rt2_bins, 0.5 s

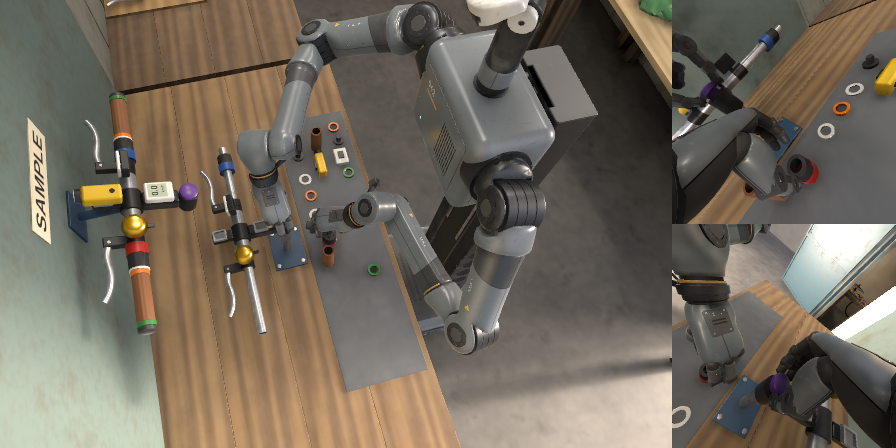R 480 6 1060, -4 -8 -100, -3 100 -8, 29, tips 17 21 123, 25 67 125, 6 67 125, -14 42 56. L 358 8 939, 0 0 -100, -93 36 0, 49, tips 17 -14 123, 27 -80 124, 6 -80 124, -13 -40 66. Base. Camera 521 540 2210, -13 -39 -91, -97 25 3

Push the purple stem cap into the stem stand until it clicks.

0 126 126 124 148 107 127 219 129 128 128 128 128 128 128 128 128 128 128 128 128 128 128 128 128 128 124 128 128 128 128 128 128 128 128 128 128 128 128 128 128 128
